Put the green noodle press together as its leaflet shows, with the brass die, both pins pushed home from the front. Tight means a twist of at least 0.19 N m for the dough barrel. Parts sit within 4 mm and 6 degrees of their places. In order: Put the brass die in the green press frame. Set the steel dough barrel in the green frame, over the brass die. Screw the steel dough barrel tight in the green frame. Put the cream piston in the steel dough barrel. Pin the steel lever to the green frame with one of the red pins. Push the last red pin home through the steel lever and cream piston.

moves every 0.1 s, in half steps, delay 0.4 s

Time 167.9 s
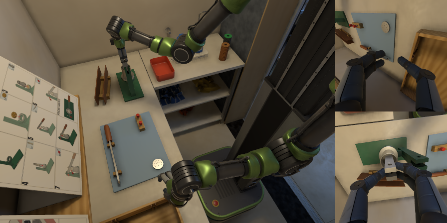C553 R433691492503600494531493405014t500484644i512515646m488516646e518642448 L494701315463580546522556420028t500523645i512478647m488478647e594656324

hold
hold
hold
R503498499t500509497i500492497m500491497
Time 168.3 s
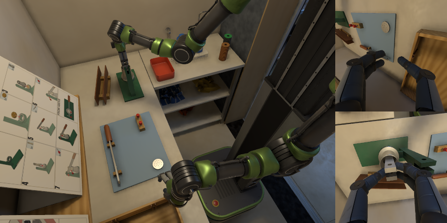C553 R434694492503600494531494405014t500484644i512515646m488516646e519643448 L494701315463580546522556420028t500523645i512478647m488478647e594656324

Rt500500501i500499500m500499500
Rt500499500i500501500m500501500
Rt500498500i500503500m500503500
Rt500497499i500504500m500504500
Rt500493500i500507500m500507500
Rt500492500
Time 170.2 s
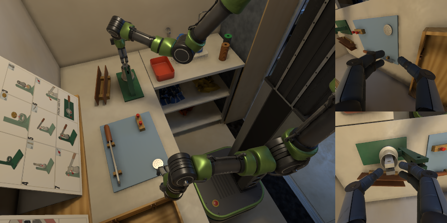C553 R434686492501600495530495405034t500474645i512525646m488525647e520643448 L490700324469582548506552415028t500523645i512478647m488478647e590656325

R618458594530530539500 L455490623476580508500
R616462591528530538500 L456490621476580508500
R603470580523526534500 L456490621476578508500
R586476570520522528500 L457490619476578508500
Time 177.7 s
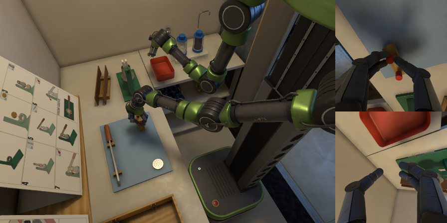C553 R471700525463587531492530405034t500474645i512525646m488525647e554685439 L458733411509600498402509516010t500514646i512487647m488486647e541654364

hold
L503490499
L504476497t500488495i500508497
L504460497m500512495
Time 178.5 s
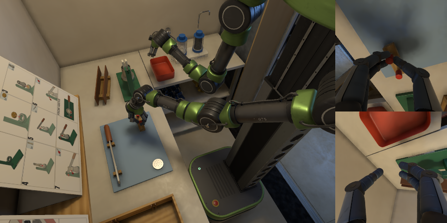C553 R471700525463587531492530405034t500474645i512525646m488525647e554685439 L458730411509600498402509516006t500512645i512490645m488487647e542655363

L518450388477486524500t500486494i500509497m500513495
L521452363471482530500t500484493i500510496m500515494
L525452347466478537500t500483492i500512495m500516493
L526456339463476539500
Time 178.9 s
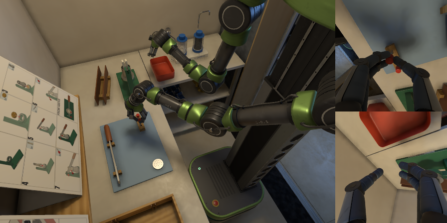C553 R471700525463587531492530405034t500474645i512525646m488525647e554685439 L458722406505600495401506513006t500512645i512490646m488487647e547661360

L525458336462476541500
L525460334459476542500
L525462334459474542500
L523464333458474544500
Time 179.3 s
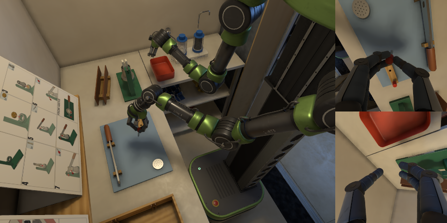C553 R471700525463587531492530405034t500474645i512525646m488525647e553685439 L461714383488597478401489503005t500511644i512490646m488487647e559673351

L523466333459474542500
L523466337460476540500
L522468343463478538500
L521472359468482533500
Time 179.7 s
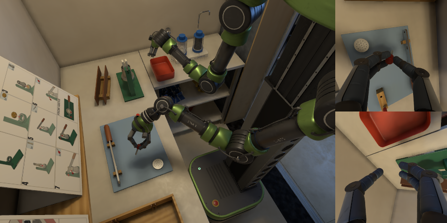C553 R471700525463587531492530405034t500474645i512525646m488525647e553685439 L464708356472585456406466495005t500511644i512491646m488487647e572680342

L518476377473484527500
L515482402479488521500
L510486431486492515500t500486494i500509497m500515494
L508492457491494509500t500489496i500506498m500513495
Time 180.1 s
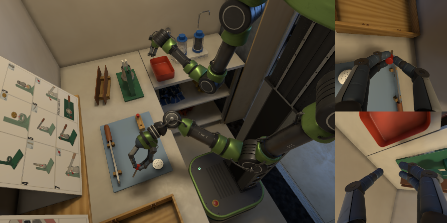C553 R471700525463587531492530405034t500474645i512525646m488525647e553685439 L467703331462568437416446492005t500511644i512491646m488487647e582684334

hold
L504498491496498503500i500507497
Lt500488495
hold
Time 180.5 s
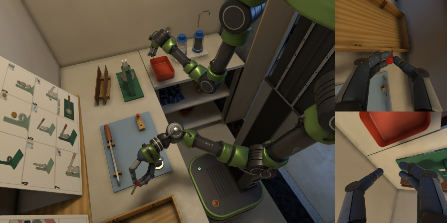C553 R471700525463587531492530405034t500474645i512525646m488525647e553685439 L468700318460558429422437493006t500511645i512490646m488487647e586685331

hold
R499492488496502509500t500503500i500496500m500496500
R495484475490504520500t500504500m500495500
R488476447480510537500i500496500m500496500
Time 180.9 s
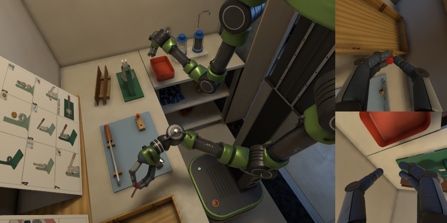C553 R471700525463587531492530405034t500474645i512525646m488525647e553685439 L468700317460556428423437494006t500512645i512490646m488487647e586685331

R481474421470514552500
R473474397460520567500t500508498i500494498m500494498
R468476384452522574500t500501500i500499500m500498500
R467480378444526577500t500506499i500495499m500494499
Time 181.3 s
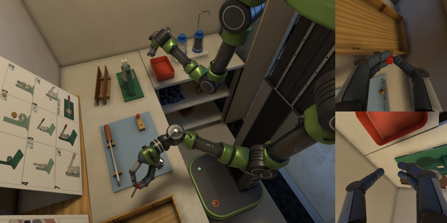C553 R470698522456585528487525404027t500477645i512521646m488521647e555685438 L468700317460556428423437494006t500512645i512490646m488487647e586685331

R467484378439528577500t500497501i500502501m500503501
R467488381435532573500
R468490384432534569500
R469492386430536565500
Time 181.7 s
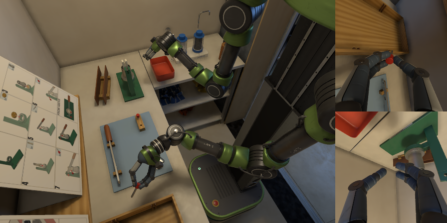C553 R464694504429569517472494404019t500481644i512518646m488517646e564686431 L468700317460556428423437494006t500512645i512490646m488487647e586685331

R469494386428538560500
R471496392426540555500
R472496395424540549500
R473498397424542545500
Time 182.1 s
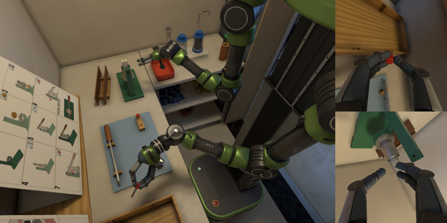C553 R458692486410542512467450420024t500479645i512520646m488520647e574685425 L468700317460556428423437494006t500512645i512490646m488487647e586685331

R472500399424542540500
R472500399423544538500
R471500401421546532500
R472500399419548529500
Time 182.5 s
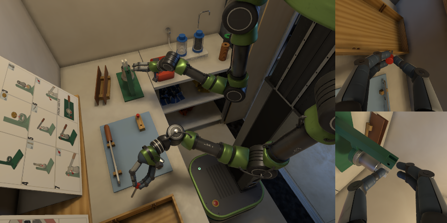C553 R452691469404521520472415455024t500479645i512520646m488520647e581684425 L468700317460556428423437494006t500512645i512490646m488487647e586685331

R470502398417548523500
R470502398417550519500
R470504398415552514500
R469504395415554509500
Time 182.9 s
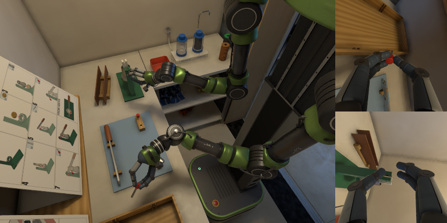C553 R447691453408514537485401500024t500479645i512520646m488520647e580685430 L468700317460556428423437494006t500512645i512490646m488487647e586685331

R469506395412554506500
R469508395413556499500
R470508398413556495500
R468510397416558490500
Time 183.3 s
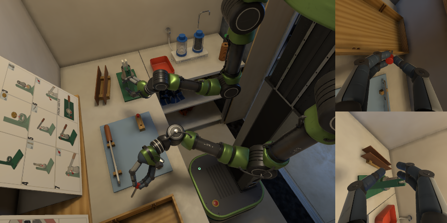C553 R442692437419527553501411546024t500479645i512520646m488520647e569686431 L468700317460556428423437494006t500512645i512490646m488487647e586685331

R468512397416558485500
R468516399416558481500
R469520400418558477500
R468524402420558472500 L503498499
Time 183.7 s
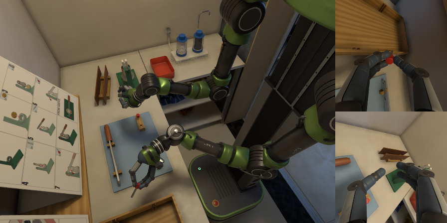C553 R437695421437554556520441579024t500479645i512520646m488520647e553685427 L468700317460556428423437494006t500512645i512490646m488487647e586685331

R468530402422558468500
R468536403422558464500
R469546404424558460500
R470556407427556455500
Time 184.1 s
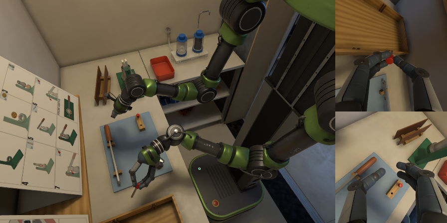C553 R432699405461582542543476587024t500479645i512520646m488520647e537682422 L468700317460556428423437494006t500512645i512490646m488487647e586685331

R472568412430556452500
R475580420434556449500
R479590429436554448500
R485594445444548452500
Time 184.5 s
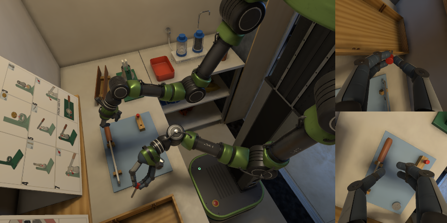C553 R427706389490599511566498575024t500479645i512520646m488520647e524676419 L468700316460556428423437494006t500512645i512490646m488487647e586685331

R489590463454540457500
R495574479465532467500
R498556490476522477500
R503534495487514487500
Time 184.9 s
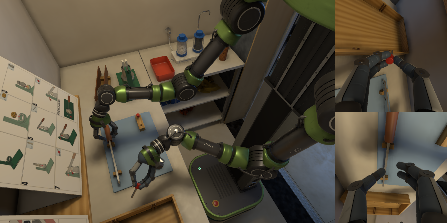C553 R424720376516596476585499553024t500479645i512520646m488520647e514671419 L468700316460556428423437494006t500512645i512490646m488487647e586685331

hold
hold
hold
R503500499500500500500
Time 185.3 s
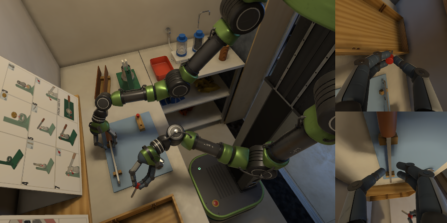C553 R423730373526587458591492540024t500479645i512520646m488520647e509667420 L468700317460556428423437494006t500512645i512490646m488487647e587685331

hold
hold
hold
R502506501
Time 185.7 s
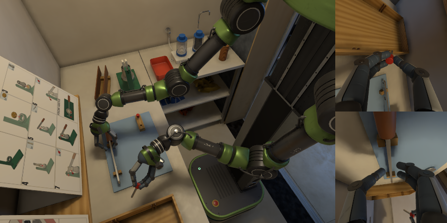C553 R423731373526586457592492539024t500479645i512520646m488520647e509667420 L468700316460556428423437494006t500512645i512490646m488487647e587685331

R502518501 Lt500489495i500506498m500514494
R504534502
R504546502
R504544502
R502534501
